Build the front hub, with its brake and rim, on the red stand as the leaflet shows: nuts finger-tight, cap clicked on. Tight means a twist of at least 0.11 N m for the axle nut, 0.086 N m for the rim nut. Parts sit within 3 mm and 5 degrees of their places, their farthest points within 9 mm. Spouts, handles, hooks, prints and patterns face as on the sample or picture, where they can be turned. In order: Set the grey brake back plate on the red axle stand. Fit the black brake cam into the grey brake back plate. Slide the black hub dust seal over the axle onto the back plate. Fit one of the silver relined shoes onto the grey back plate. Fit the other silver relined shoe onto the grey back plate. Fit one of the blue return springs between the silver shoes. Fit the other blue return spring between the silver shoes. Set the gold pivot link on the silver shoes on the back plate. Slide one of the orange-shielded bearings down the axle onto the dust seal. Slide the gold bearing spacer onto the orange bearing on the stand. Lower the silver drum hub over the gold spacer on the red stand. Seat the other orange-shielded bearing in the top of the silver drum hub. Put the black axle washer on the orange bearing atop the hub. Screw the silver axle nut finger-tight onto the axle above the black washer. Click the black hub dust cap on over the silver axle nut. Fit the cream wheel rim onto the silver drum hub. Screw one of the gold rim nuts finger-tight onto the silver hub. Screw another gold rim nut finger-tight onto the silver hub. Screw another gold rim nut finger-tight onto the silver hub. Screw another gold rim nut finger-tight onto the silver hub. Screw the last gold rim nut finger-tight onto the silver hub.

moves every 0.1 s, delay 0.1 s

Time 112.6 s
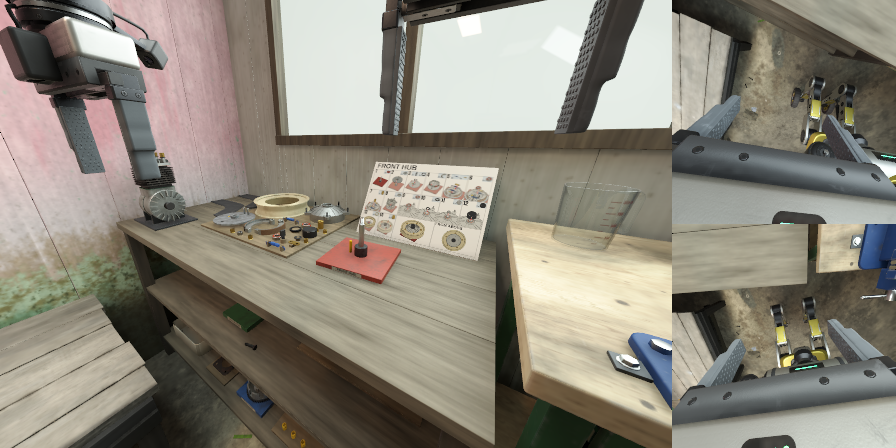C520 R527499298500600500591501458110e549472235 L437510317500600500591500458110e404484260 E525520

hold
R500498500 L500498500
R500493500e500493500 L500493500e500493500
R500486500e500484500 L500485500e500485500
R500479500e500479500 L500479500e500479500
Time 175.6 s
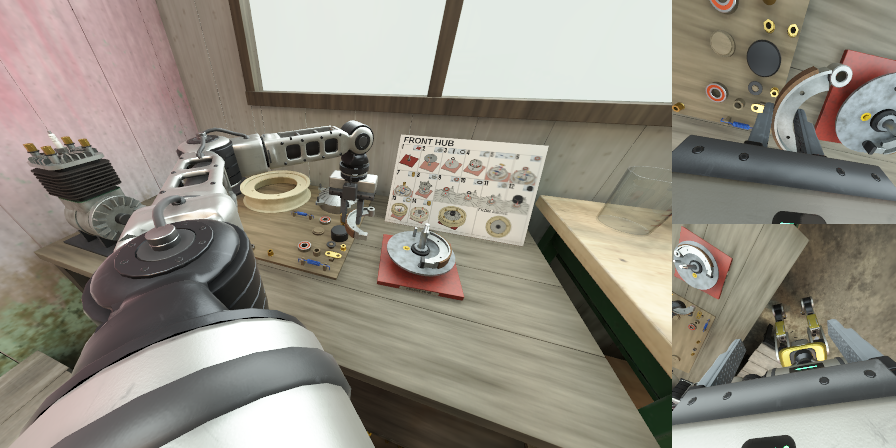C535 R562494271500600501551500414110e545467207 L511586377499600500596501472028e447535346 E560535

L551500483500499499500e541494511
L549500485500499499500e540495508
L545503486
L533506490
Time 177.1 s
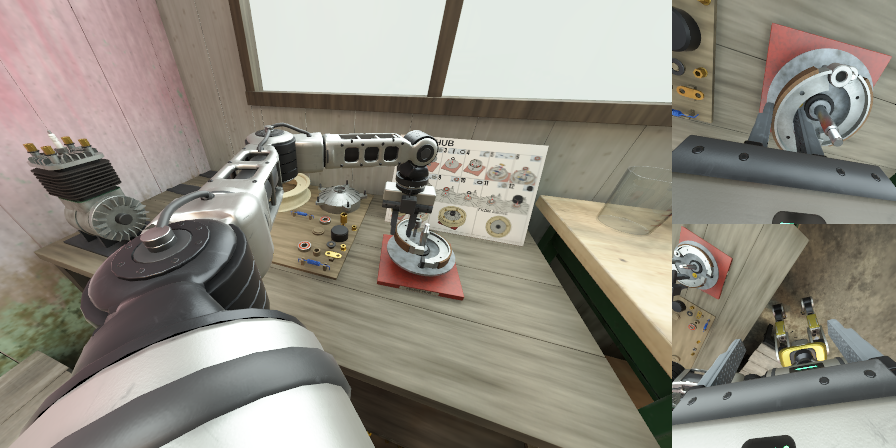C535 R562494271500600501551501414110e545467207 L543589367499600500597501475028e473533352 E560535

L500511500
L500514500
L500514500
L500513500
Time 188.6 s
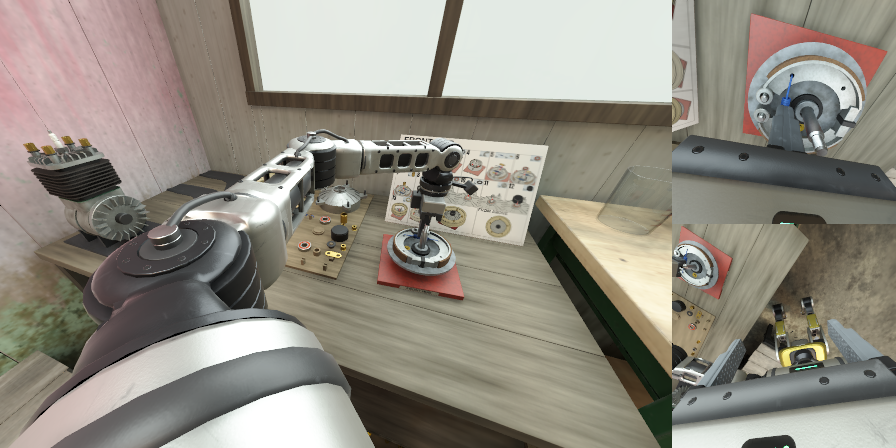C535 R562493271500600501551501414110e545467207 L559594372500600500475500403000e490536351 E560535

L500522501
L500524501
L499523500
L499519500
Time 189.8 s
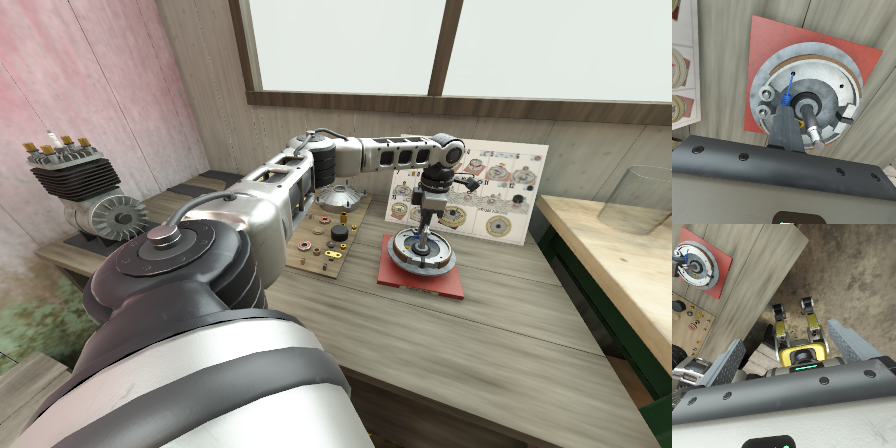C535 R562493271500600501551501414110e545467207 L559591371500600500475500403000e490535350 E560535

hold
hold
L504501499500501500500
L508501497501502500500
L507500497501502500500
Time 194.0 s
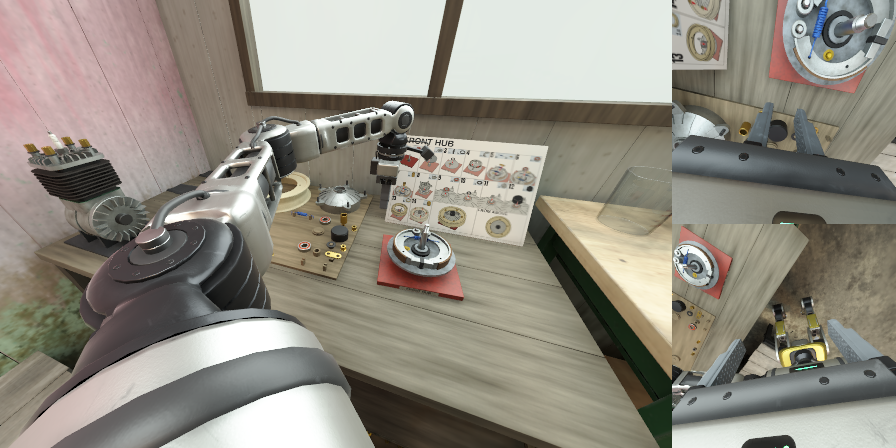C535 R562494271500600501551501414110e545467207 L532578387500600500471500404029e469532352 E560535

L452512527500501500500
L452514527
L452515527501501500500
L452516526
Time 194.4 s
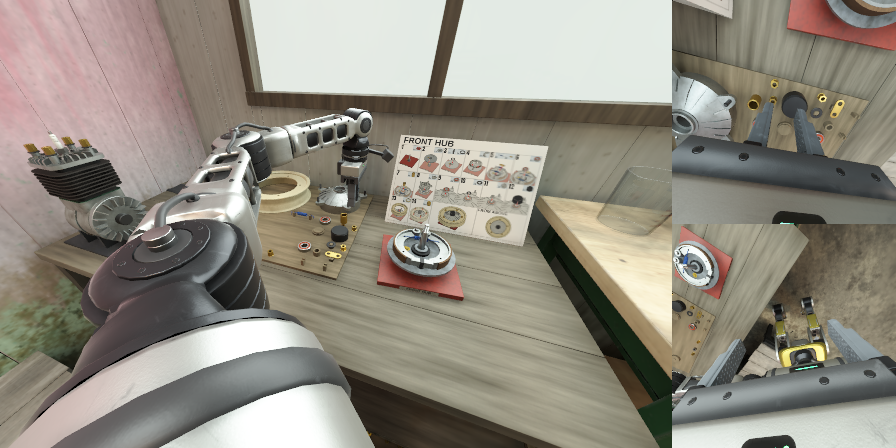C535 R562494271500600501551501414110e545467207 L514583397500600499470499405029e458534350 E560535

L453516526
L454518526500501501500
L454519526
L456520524
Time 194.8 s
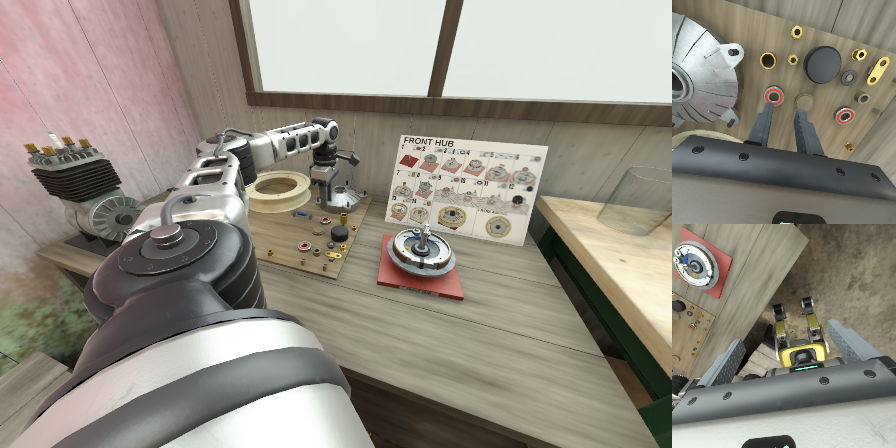C535 R562494271500600501551501414110e545467207 L491591410500600500468500405029e453536349 E560535

L459520522500501500500
L469516518
L479511513
L489506506
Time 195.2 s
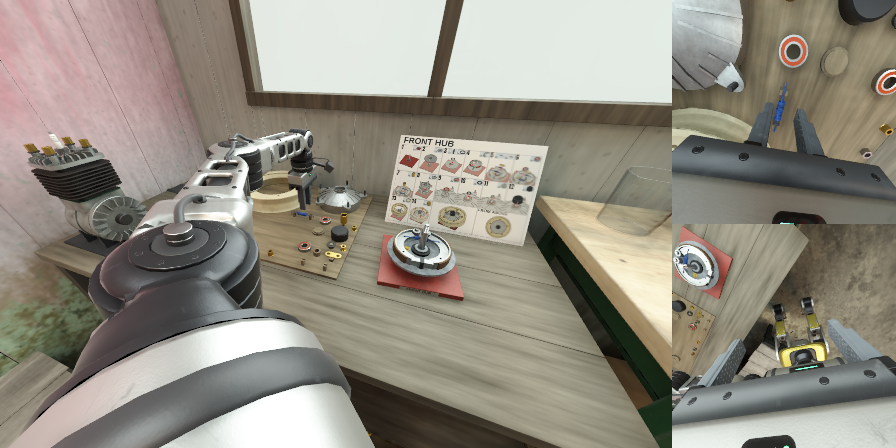C535 R562494271500600501551501414110e545467207 L475598418500600499467499405029e457538349 E560535

L496502502501500500500
hold
hold
hold
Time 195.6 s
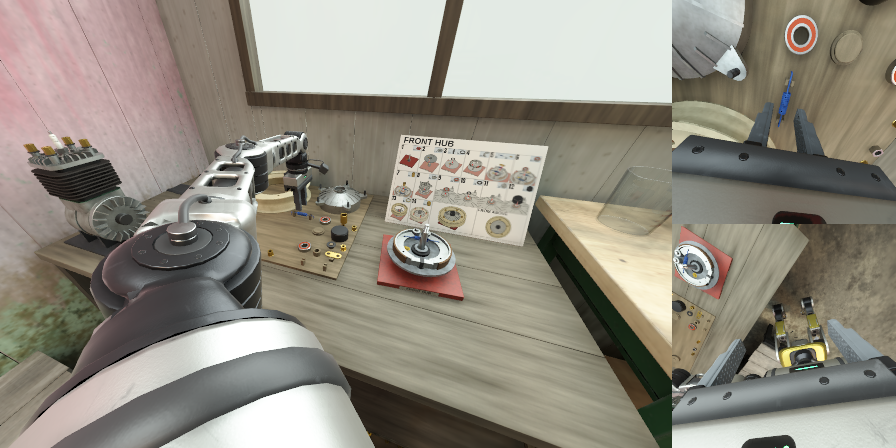C535 R562494271500600501551501414110e545467207 L471600421500600500467500406029e458539350 E560535

hold
L500509500
L500517499
L500519499
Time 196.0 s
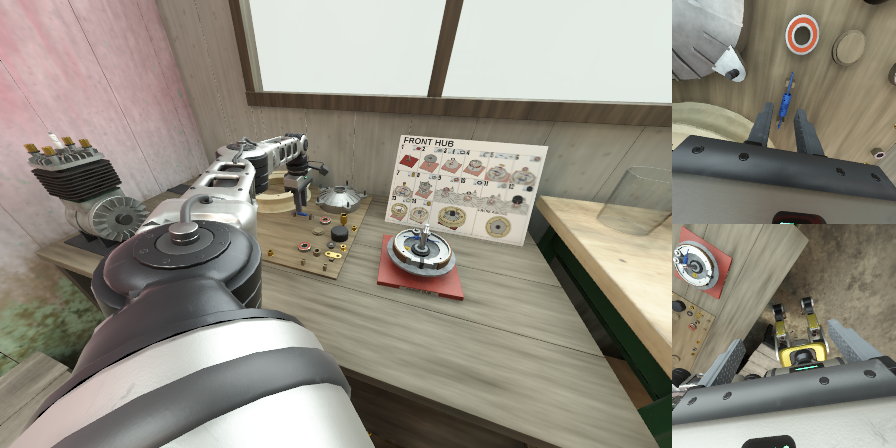C535 R562494271500600501551501414110e545467207 L471603421500600500467500406029e458539350 E560534

L500515500
L500509500
hold
hold
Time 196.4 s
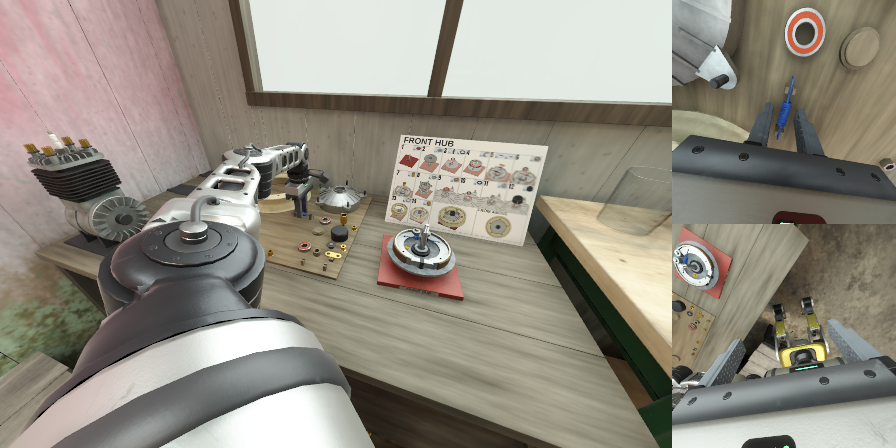C535 R562494271500600501551501414110e545467207 L471608420500600500467500406029e460542350 E560535

hold
hold
L500500500500500500471
hold
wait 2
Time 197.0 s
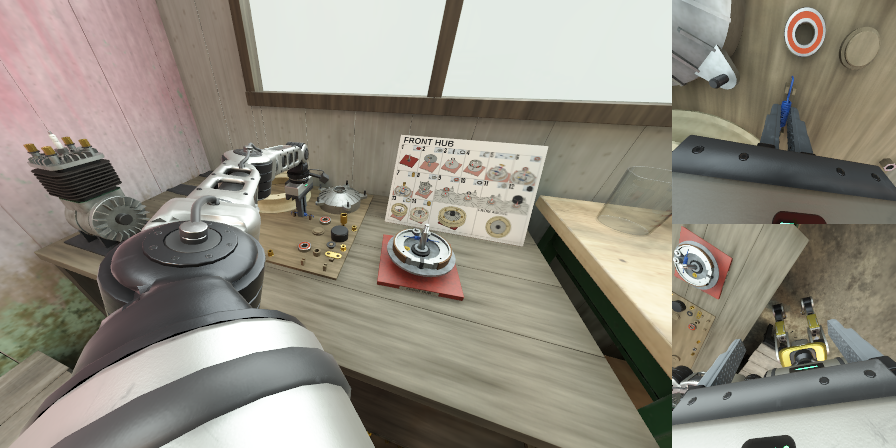C535 R562494271500600501551501414110e545467207 L471608420500600500467500406011e460542350 E560535

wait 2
L500498500
L500490500
L501482499
L507478494
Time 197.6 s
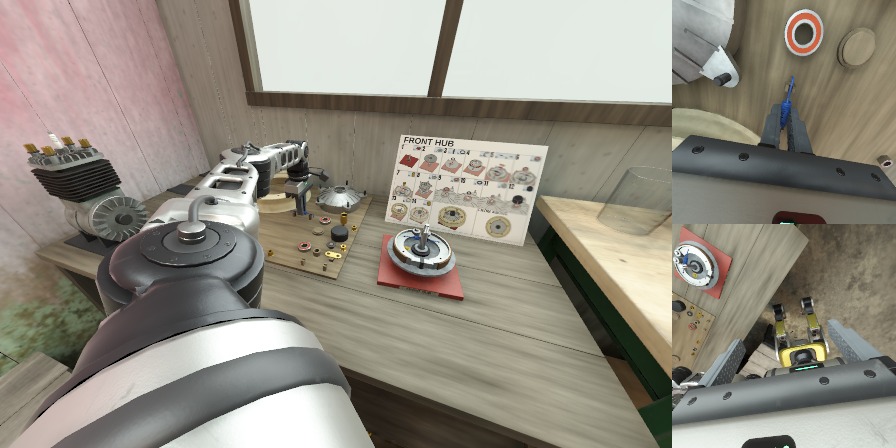C535 R562494271500600501551501414110e545467207 L471605420500600500467500406010e459541350 E560535

L515478488499499500500
L526477480
L535476474500499500500
L539477470
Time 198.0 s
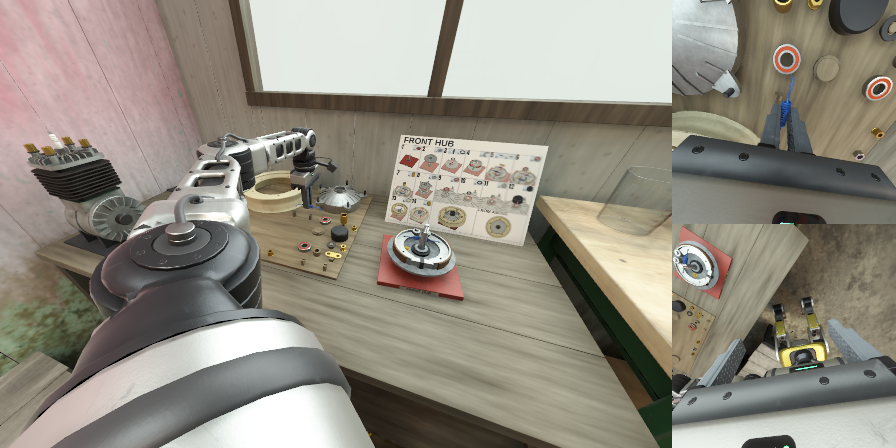C535 R562494271500600500551500414110e545467207 L479595414500600500468500405010e452537348 E560535

L540478469500499500500
L540480468
L541481468499499500500
L541482468
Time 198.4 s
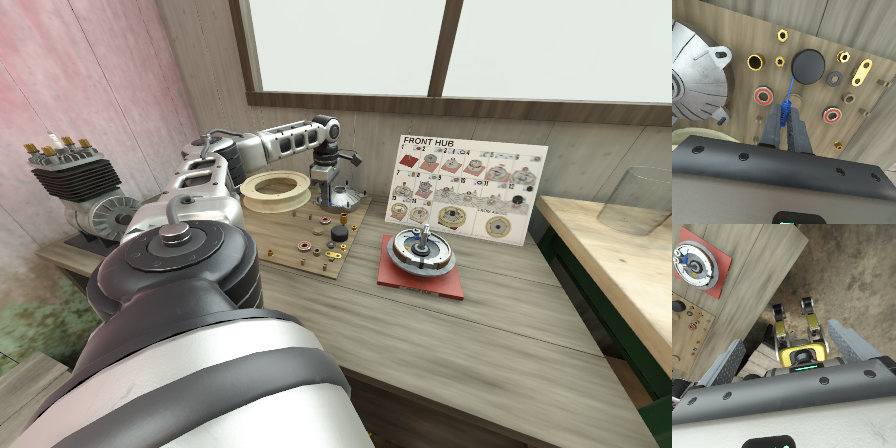C535 R562494271500600500551500414110e545467207 L496586401499600501469500405010e448536347 E560535

L542482469499499499500
L542484468
Re501500500 L542485468500499500500e518495505
L542486468500499500500
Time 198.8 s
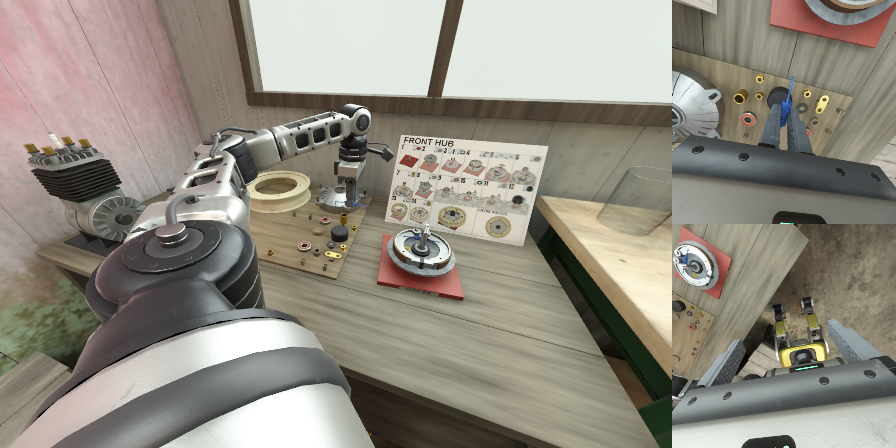C535 R562494271500600500551500414110e545467207 L514579387500600500471500404010e453535348 E560535

L542486468
L542489467499499500500
L543491467500498500500
L543496467
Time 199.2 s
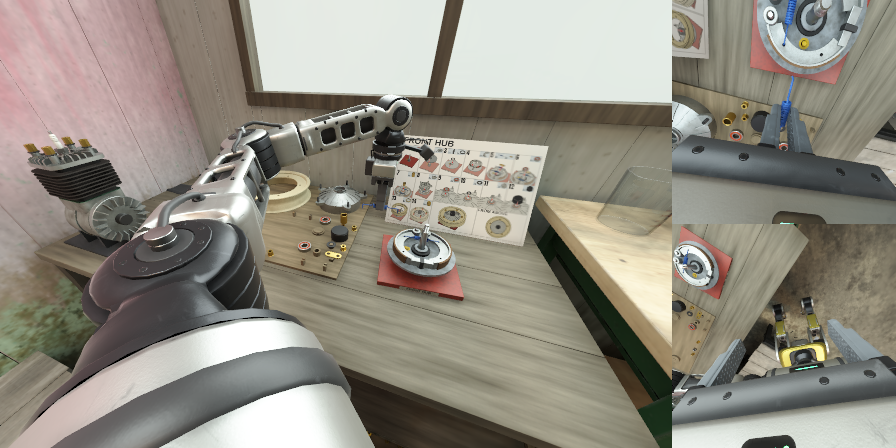C535 R562494271500600501551500414110e545467207 L532574373499600500473500404010e463533351 E560535

L542502467
L539515469499499500500e530501500
L535526473
L525534481500499499500
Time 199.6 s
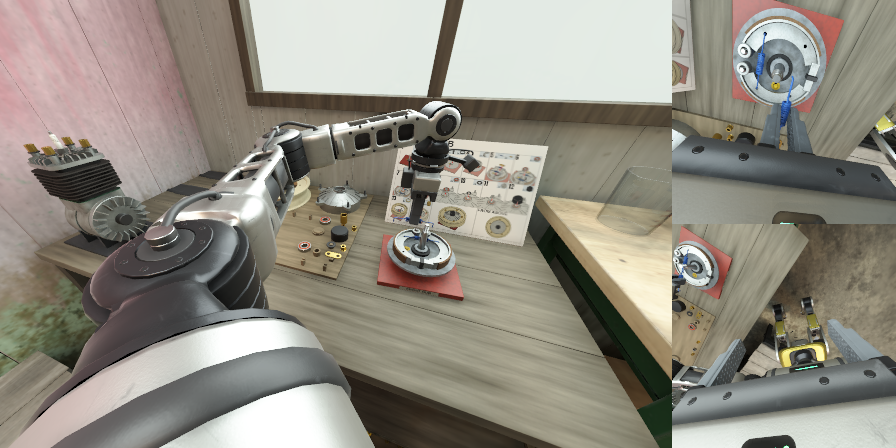C535 R562494271500600500551500414110e545467207 L549577360499600500474500403010e477534352 E560535

L515536489
L506532495
L502524498
L500513500
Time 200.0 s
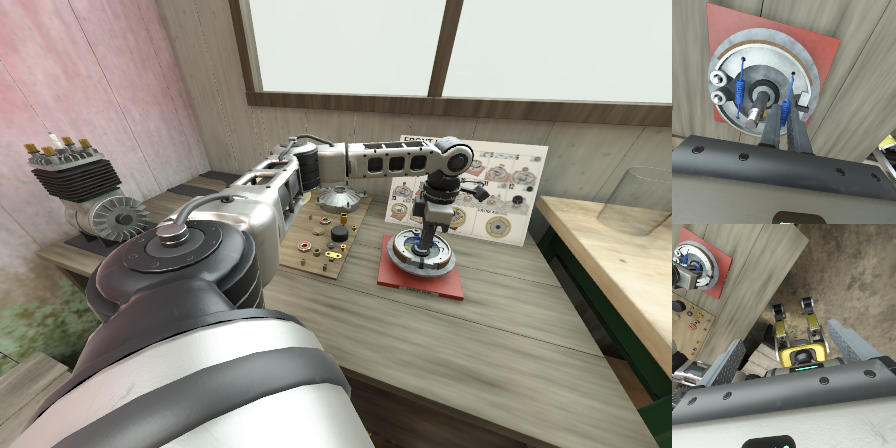C535 R562494271500600501551501414110e545467207 L555591355500600500475500403010e483538351 E560535

hold
hold
hold
L500500501500502500500
L501500501499504500500
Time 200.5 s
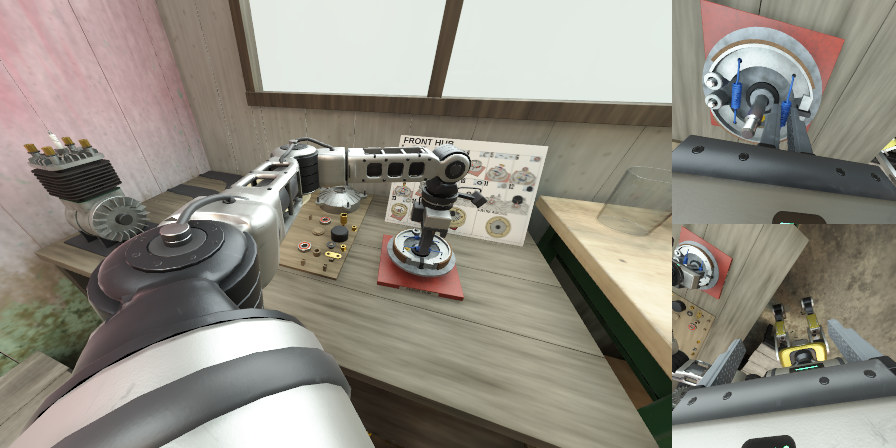C535 R562494271500600501551501414110e545467207 L555593355500600500474500403010e483539351 E560535

hold
L500501500
L500504500
L500506500
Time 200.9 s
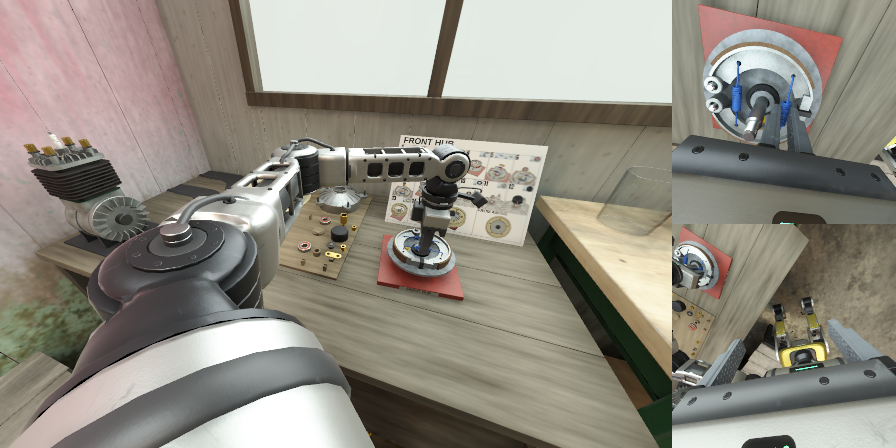C535 R562494271500600501551501414110e545467207 L555593356500600499471499404010e483540351 E560535

L500507500
L500506500
hold
hold
